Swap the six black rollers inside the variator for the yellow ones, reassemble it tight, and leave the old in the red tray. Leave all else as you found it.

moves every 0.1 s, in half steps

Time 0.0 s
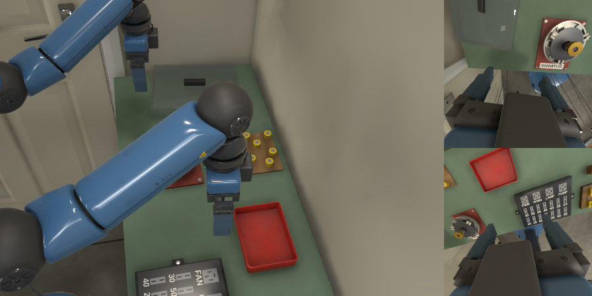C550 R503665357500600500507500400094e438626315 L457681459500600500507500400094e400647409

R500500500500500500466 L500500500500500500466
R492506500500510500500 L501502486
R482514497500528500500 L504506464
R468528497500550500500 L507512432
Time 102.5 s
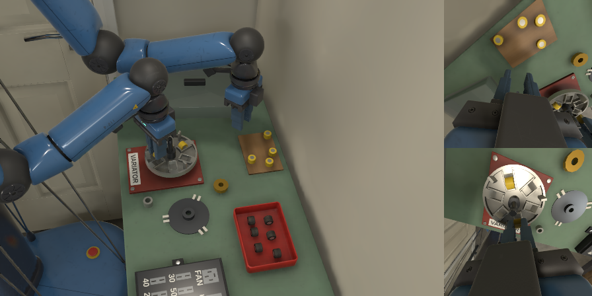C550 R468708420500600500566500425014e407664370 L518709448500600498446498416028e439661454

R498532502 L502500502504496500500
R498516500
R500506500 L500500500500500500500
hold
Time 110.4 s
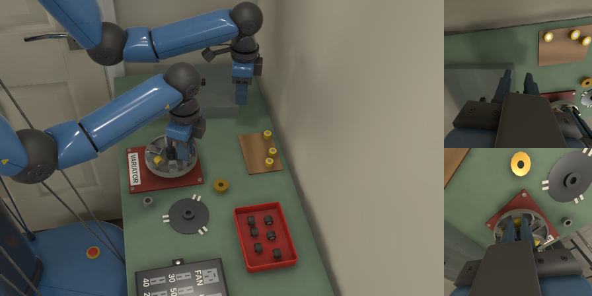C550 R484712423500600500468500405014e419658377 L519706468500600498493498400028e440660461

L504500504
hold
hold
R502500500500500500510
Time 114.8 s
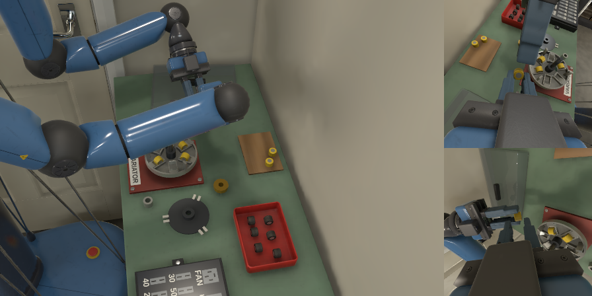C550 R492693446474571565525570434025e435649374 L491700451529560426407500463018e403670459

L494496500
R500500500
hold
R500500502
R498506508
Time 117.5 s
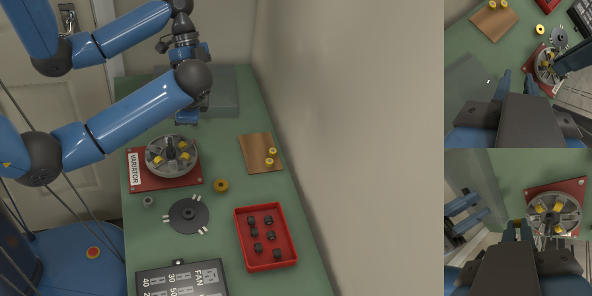C550 R479698438487592536500537407014e422657374 L491701461522581446433472431028e406669460

R426528451434552495500 L507516530528436555500
R438526457446546492500 L507516530530434549500
R453526466458536490500 L507518530532430543500
R473538479474522493500 L507516530534428538500
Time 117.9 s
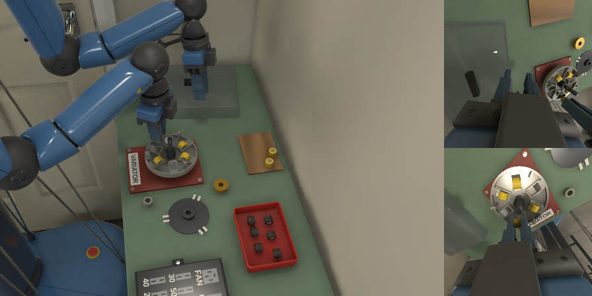C550 R467704430500600502470502405014e410662375 L492705468510597476488477403028e411669461

R488548491490508498500 L507514530535430532500
R496544496 L507510526531440521500
R498530500 L505506518523454513500
R498514500 L500502510514476507500
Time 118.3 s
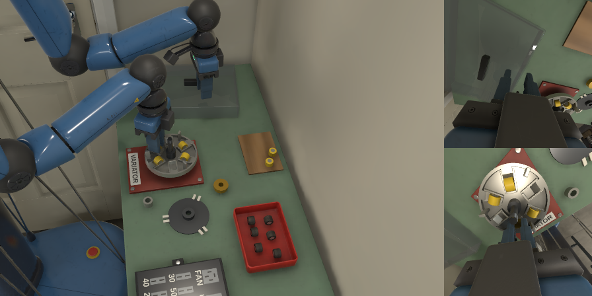C550 R466712429500600500468500405014e408662375 L494706472500600499530499405028e417668460

hold
L500500500
hold
R500502500500500500510
R500502500500500500508
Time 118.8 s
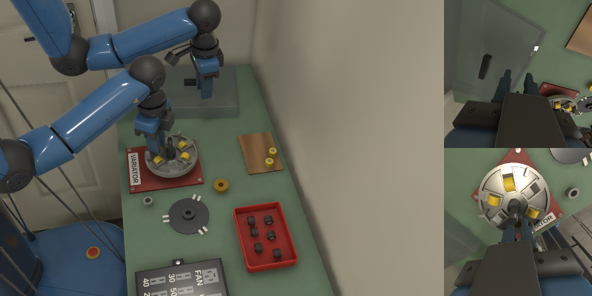C550 R466712429500600500468500405014e408663374 L493707473500600500531500405028e417668460

hold
hold
R500496502
R500482500
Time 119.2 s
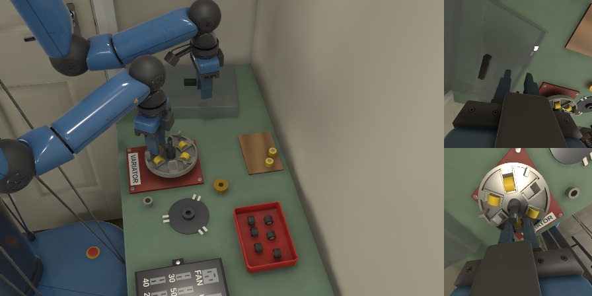C550 R466712429500600500468500405022e408663374 L494707473500600500531500405028e417668460

R500470496 L502500498
R497472480 L513504485500500498500
R494482460 L528508465500500496500
R491490436 L549514442502498494500
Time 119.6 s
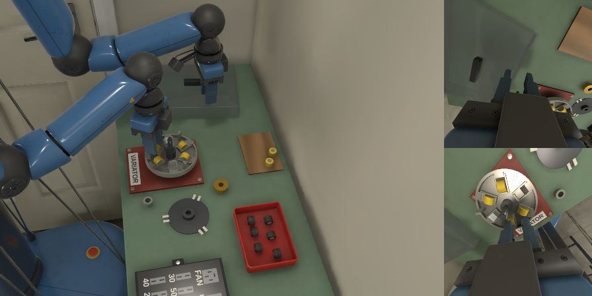C550 R465707423500600500468500405022e407664372 L498708468502600500531500405028e419668459

R488496419 L565518425502498494500
R489498429 L572520415502500492500
R492500452 L574520413502500492500
R497500478 L574522415502500492500
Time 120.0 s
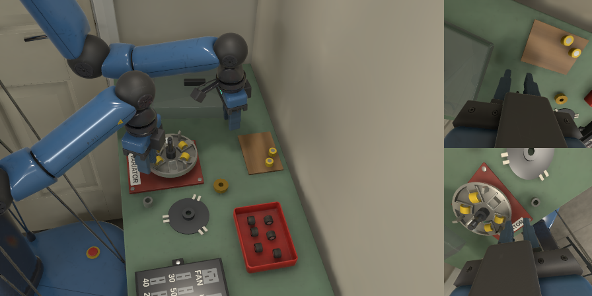C550 R463707409500600501468501405022e400667364 L514713449507600503531500405028e429665455

L574522417502500490500
L572520417502500490500
L570518421500500492500
L555514436500500494500
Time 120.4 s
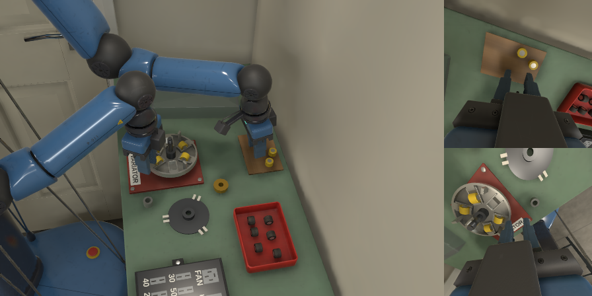C550 R463707410500600500468500405022e400667363 L529717431513599504531500405028e442658447

L536510456
L519504479500500496500
hold
hold
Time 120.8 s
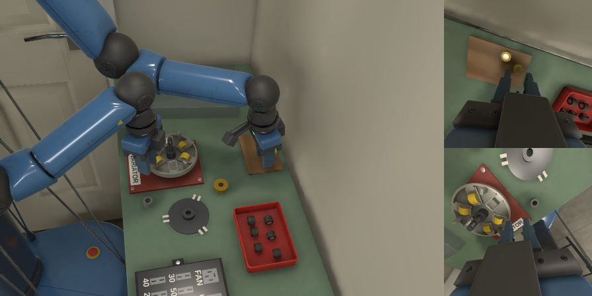C550 R463707410500600500468500405022e400667363 L533718427514599505532500405028e447655444

hold
L500500500
R500500498 L502506500
L502516500
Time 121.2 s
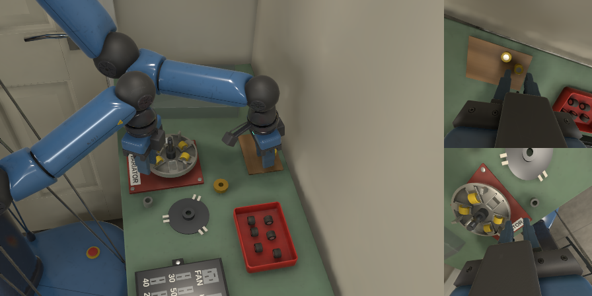C550 R463707409500600500468500405022e400667363 L533719427514599505531500405028e447655444

L504522502
L504524502
L502518502500500500471
hold
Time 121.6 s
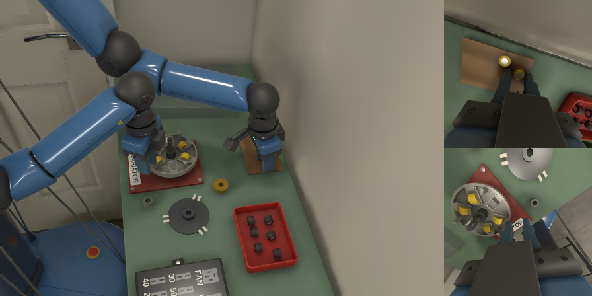C550 R463707410500600500468500405022e400667363 L534724427514599505532500405028e448654444

hold
hold
hold
hold
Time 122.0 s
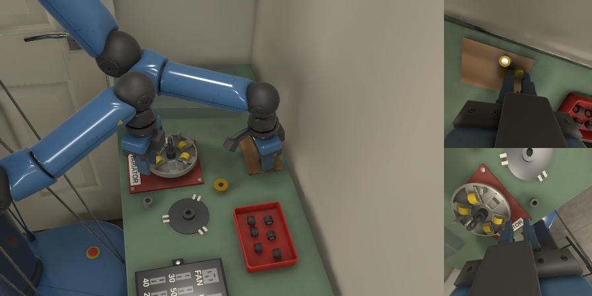C550 R463707409500600500468500405022e400667363 L534724427514599505532500405018e448654444

L498490500500502500500
L496474500
L484468505494514498500
L467472515486532495500
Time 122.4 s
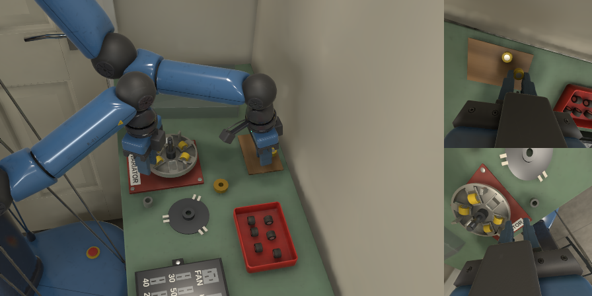C550 R463707409500600500468500405022e400667363 L531719428516599500523497403018e445656445

R500490502500500500503 L449476528478552491500
R502472506502498502500 L434472537471568483500
R515466521512488505500 L424468541469576475500
R536472544526476507500 L422466543469578469500
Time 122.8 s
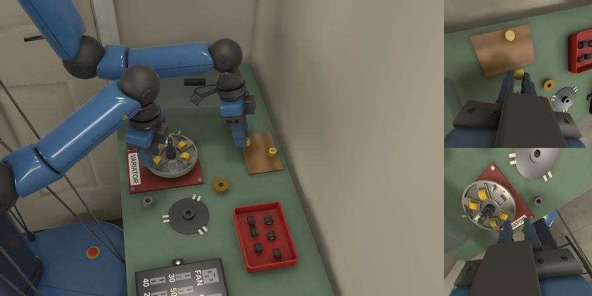C550 R465701413497600507475506403025e403666365 L516712436523593470470477407018e426666455

R555476565540464510500 L422466543472576461500
R570474581552456508500 L424466543472574455500
R580468590560452505500 L426466543474568449500
R582466592564452501500 L426464543476562445500
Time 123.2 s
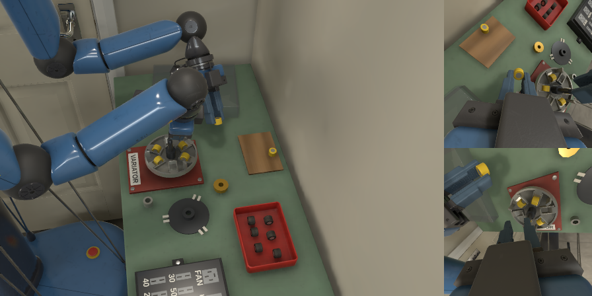C550 R481695431484589542506544410025e419660370 L499704446528574438420482443018e408669459

R572468583560458497500 L436468535480550449500
R557472569550468494500 L453476526484534459500
R538488548536480496500 L471488515491520476500
R519510531520490497500 L490496506496508490500
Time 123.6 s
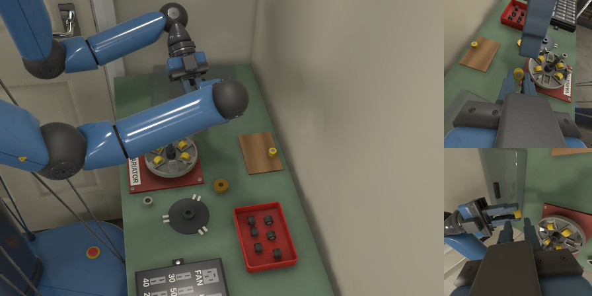C550 R492691444474572565525570433025e434650373 L491700451530560425407501463018e402670458

R505518516 L498498500
hold
R498502500
hold
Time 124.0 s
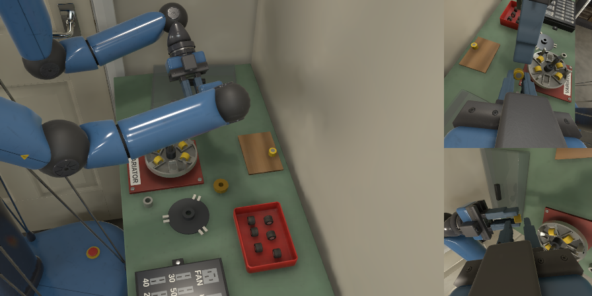C550 R493693446474571566526571434025e435649374 L491700451530559425407501464018e402670458

hold
R496506508
R493514514
R493516514
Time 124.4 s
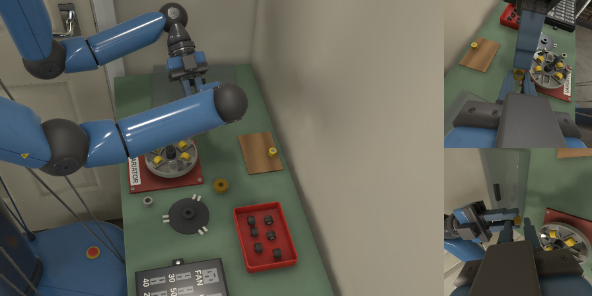C550 R492695448474571566525571434025e435649375 L491700451530559425407501463018e402670458

R495512514
R496506508
R498502504500500500475
hold
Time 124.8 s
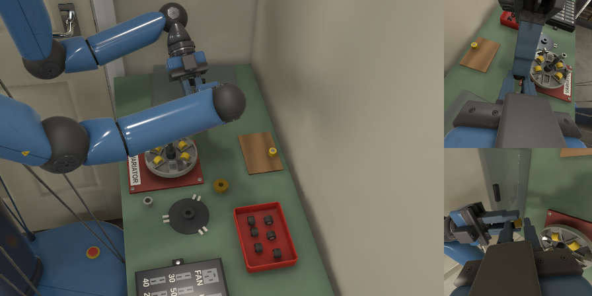C550 R491697449474571566526570434025e435649376 L491700451530559425407501463018e402670458

R500500500
hold
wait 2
L500500500500500500510
hold
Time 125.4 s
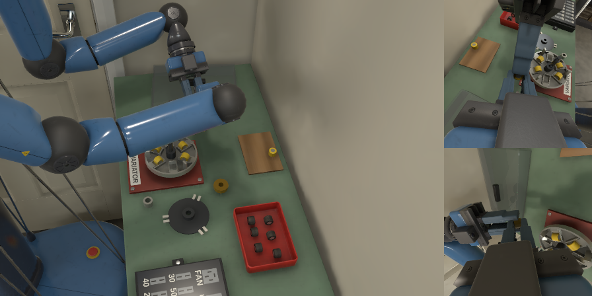C550 R491697449474571566526570434014e435649376 L491700451530559425407501463018e402670458

hold
hold
R500498498 L498498502
R501492488500498496500 L493488514
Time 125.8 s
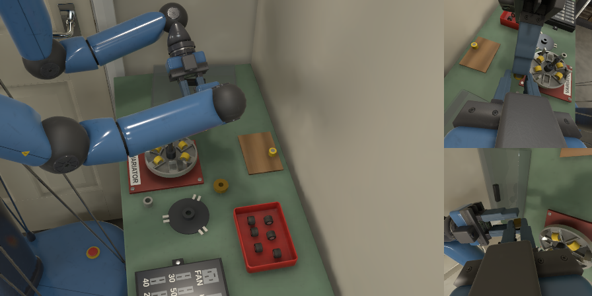C550 R491697449474571566526571434014e435649376 L491700451530559425407500463028e402670458

R501486478498492490500 L493482524502500504500
R490490465491474474500 L507490518507494512500
R480498457484456455500 L530502507515486523500
R472502449478442449500 L556516500526474539500
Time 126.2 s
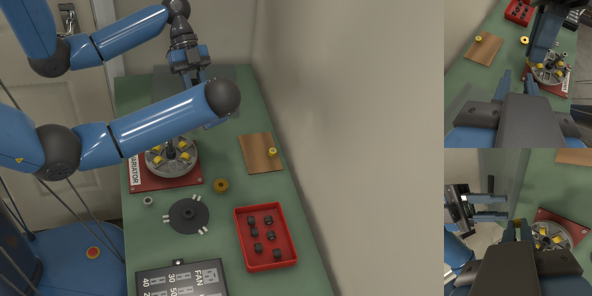C550 R489695442478580556551559437014e430652374 L493698455527566430409494459028e406670460

R469500441474434447500 L576526497538460552500
R469500439470428451500 L588528498546452554500
R469502439468424457500 L592526498550446552500
R471500439466420462500 L590524498552442544500
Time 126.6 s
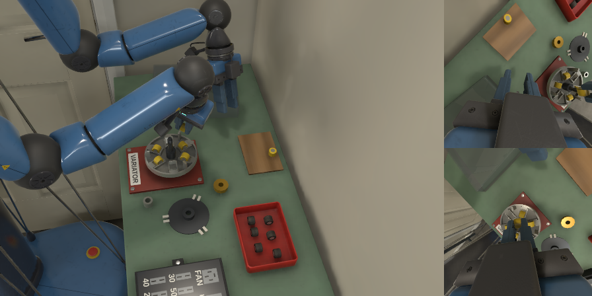C550 R482695429489595528593520469014e422658373 L511704454514593465435481426028e426665461

R471502441465422468500 L584520500552444536500
R474520451469434479500 L564514501541456524500
R480544463475452487500 L540508502527470513500
R489564481486474493500 L518504503516484505500
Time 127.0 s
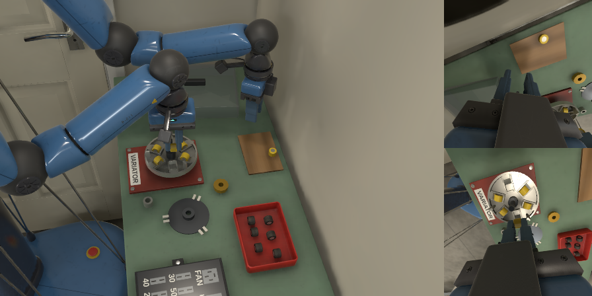C550 R477700418499600502599501516014e414661372 L526708454500600498467498406028e446656456

R494570496496492498500
R498554500
R500534500
R500516500
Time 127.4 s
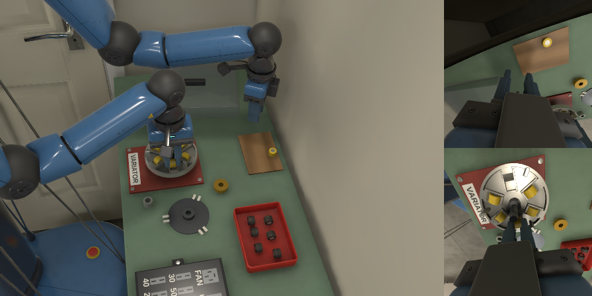C550 R476712417500600500598500520014e412662371 L527708454500600500469500405028e447656456

R500506500500500500500
hold
hold
R500500500500500500510
R500500500500500500508
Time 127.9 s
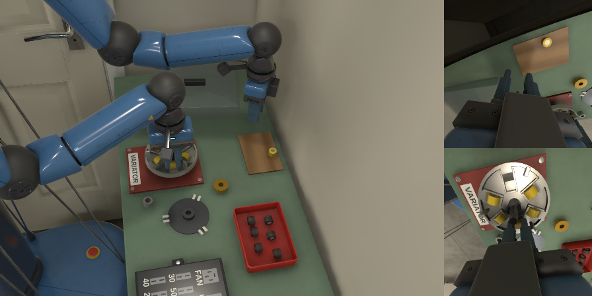C550 R476713417500600500598500520014e412662371 L527708454500600500469500405028e447656456

hold
hold
R498498500 L500500498
R498488500 L507508484498500496500
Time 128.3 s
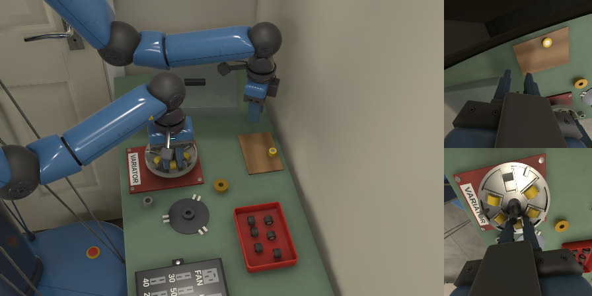C550 R476713417500600500598500520022e412662371 L527708454500600500469500405028e447656456

R500476500 L517520467496500492500
R500472500 L528534445497500488500
R500474500 L535542433495500484500
R500484500 L531536441495500486500
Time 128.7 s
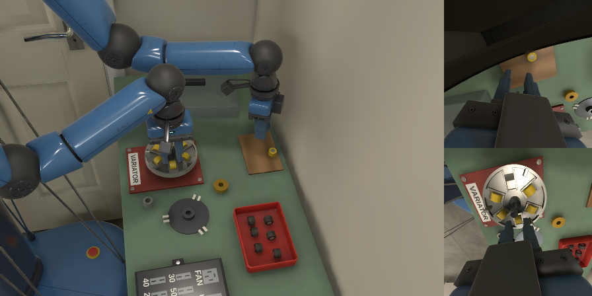C550 R476708417500600500598500520022e412662371 L531714445507600498469500405028e447655452

L522524459497500488500
L511512478
R498500500
hold
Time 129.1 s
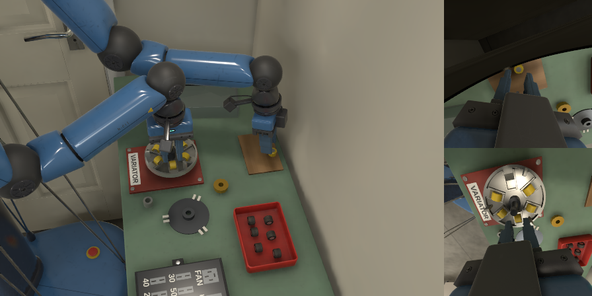C550 R476707417500600500598500520022e412662371 L535718437514599495468500405028e448655450

hold
L502512500
L504522498
L502524498
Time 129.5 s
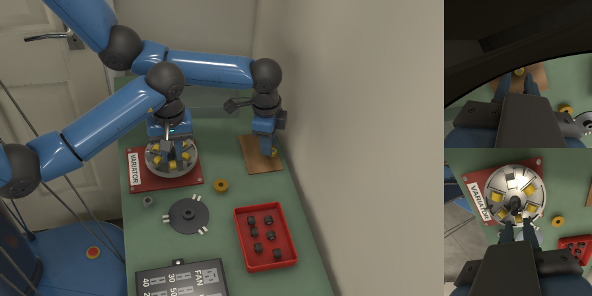C550 R476707417500600500598500520022e412662371 L536721437514599495469500405028e449655450

L502520498500500500471
L502510500
L500502500
hold
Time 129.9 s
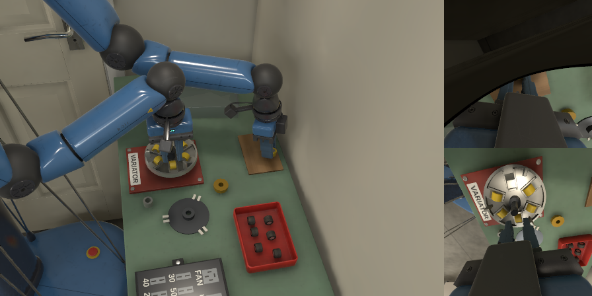C550 R476707417500600500598500520022e412662371 L536724437514599495469500405019e449654450

hold
hold
R500496500 L500496500
R500478500 L496482502
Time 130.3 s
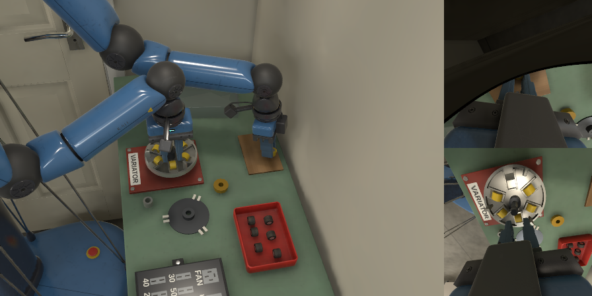C550 R476706417500600500598500520022e412662371 L536723437514599495468500405018e449654450

R502460504502504502503 L488468503496504498500
R509460516512524507500 L469468511486516493500
R519468531522544511500 L445472516476530489500
R524478543529560519500 L421468523467546483500
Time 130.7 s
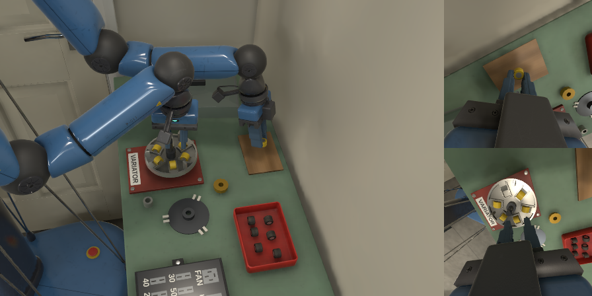C550 R479698422495599512600506496025e416660373 L527716439518596480453491412018e439660454

R528484553533572527500 L403460528461556474500
R530488555532574535500 L397456529459556466500
R532486553530574541500 L397456529460554460500
R532484551528572547500 L399456530462550456500
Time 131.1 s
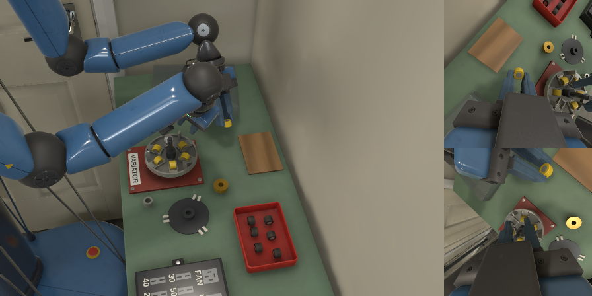C550 R486695434483589542577538449025e425656373 L505706447526578444419487443018e415668460

R532484551526568551500 L407458528466544454500
R530486547524560551500 L429466521474532463500
R526490541520550547500 L451478514481520475500
R517498531513532533500 L476488507491510488500
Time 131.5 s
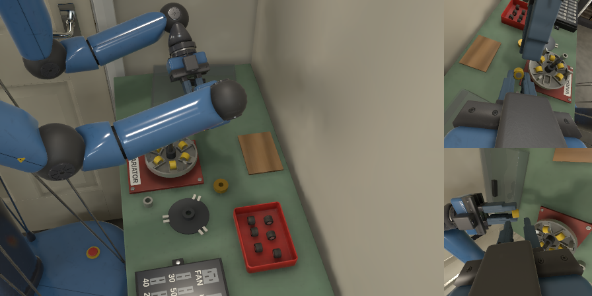C550 R492692443476574562535567434025e433650373 L491700451530561426407499462018e402670458

R505504520505514516500
R500504510502504506500
R498502504
L498500500
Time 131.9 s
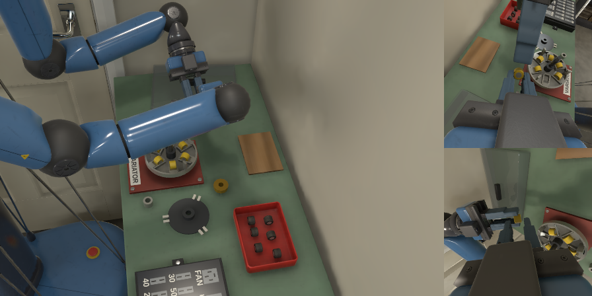C550 R492693446474571566526571434025e435649374 L491700451529560425407500463018e402670458

hold
hold
hold
R498506508
R495512514
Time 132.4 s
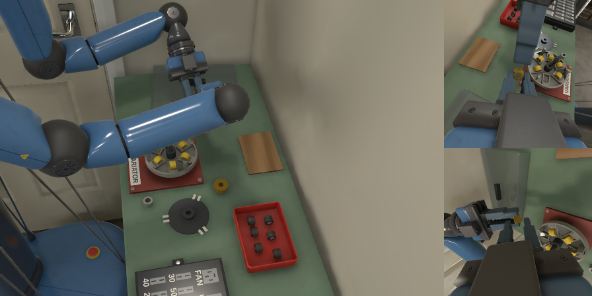C550 R492694446474571566526571434025e435649374 L490700451530560425407500463018e402670458

R493514514
R493512514
R496508508
R500502504500502500475
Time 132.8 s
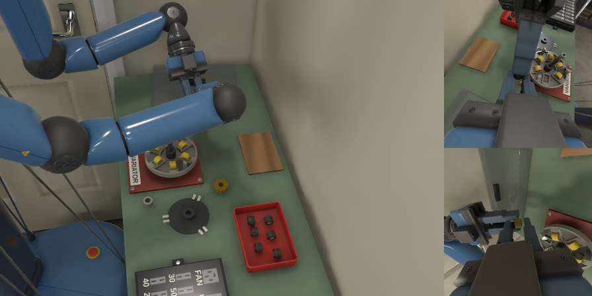C550 R491697449474571566526571434025e435648376 L490700451530560425407500463018e402670458

R500500500
hold
hold
L500500500500500500510
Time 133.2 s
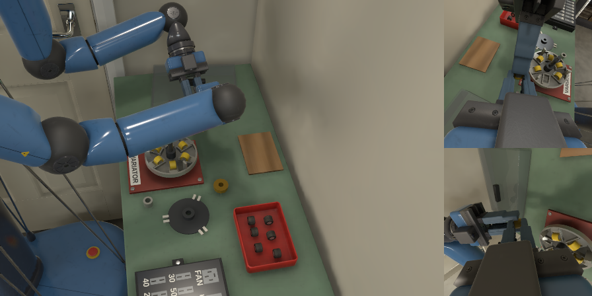C550 R491697449474571566525571434014e434649376 L490700451530560425407500463018e402670458

hold
hold
hold
L498498502
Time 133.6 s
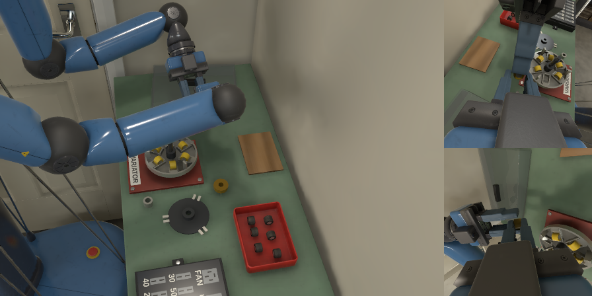C550 R491697449474571566525571434014e434649376 L490700451529560425407500463028e402670458

R502492492500498498500 L493488514
R501486484498492492500 L493480530504500502500
R491496482493478478500 L504488542518500507500
R477508483486464461500 L518502551535502514500
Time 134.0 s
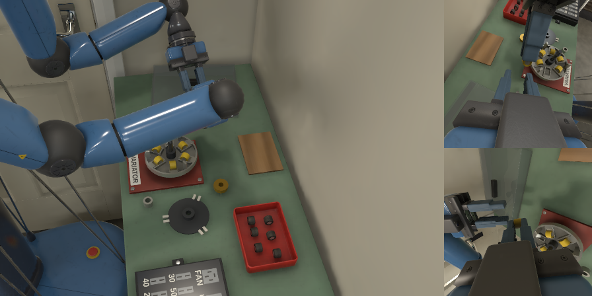C550 R490696446476576560542564435014e433650375 L491698458527568431407500463028e404670460

R469514483480450451500 L533514570555502522500
R465518480476438449500 L542518590571500529500
R465518478474434453500 L546516596577500529500
R465516476472430457500 L544510594573500529500
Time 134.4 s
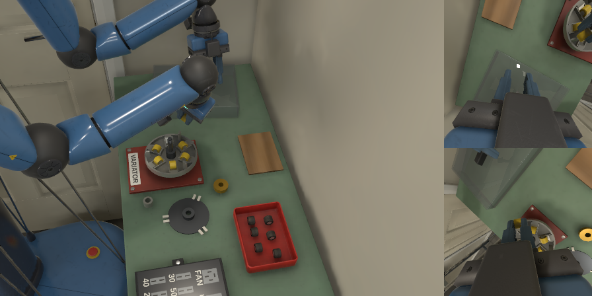C550 R482699441486593535586529458014e425654377 L500701478509596475407500464028e420667465

R463514476470428461500 L533506572557500523500
R463512476467428467500 L520502547539500514500
R465514478467430475500 L507500524520500507500
R469518483471438481500
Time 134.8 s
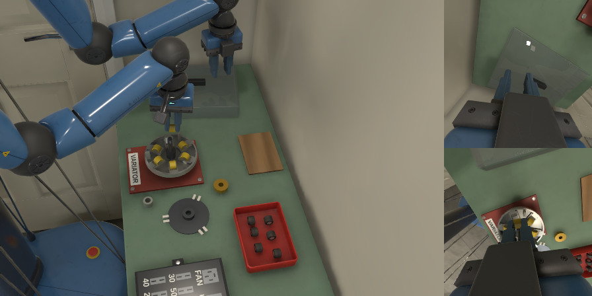C550 R475702437496599509600504501014e418657380 L504701486500600499407500464028e430664466

R480534489482462489500 L500500500502500500500
R492548496492484496500
R500544498498494500500
R500530498500498500500
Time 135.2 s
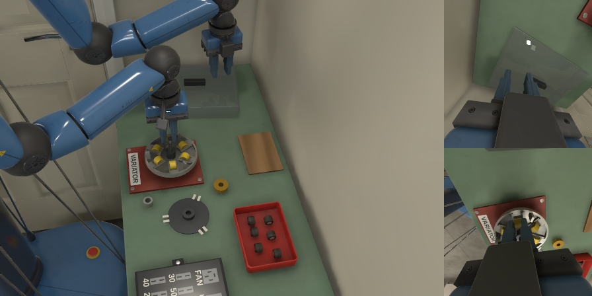C550 R473712435500600500598500520014e415658381 L504702486500600500407500464028e430664465

R500514500
L498500500
hold
hold
R500500500500500500510
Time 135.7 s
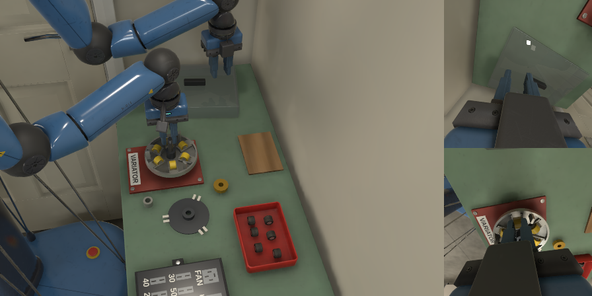C550 R473713435500600500598500520014e414658381 L504702486500600500407500464028e430664465

R500502500500500500508
hold
hold
R500494500
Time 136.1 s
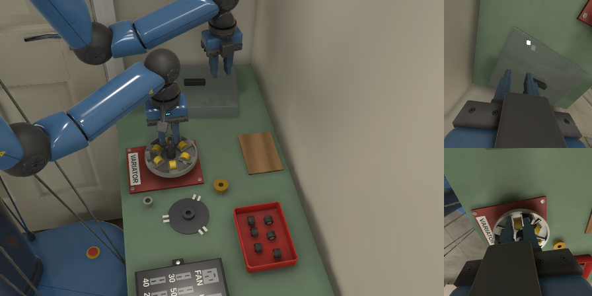C550 R473713435500600500598500520022e414658381 L504702487500600500407500464028e430664465

R500476500
R500460496500496500518
R505464480500484500500
R512480460500466502500
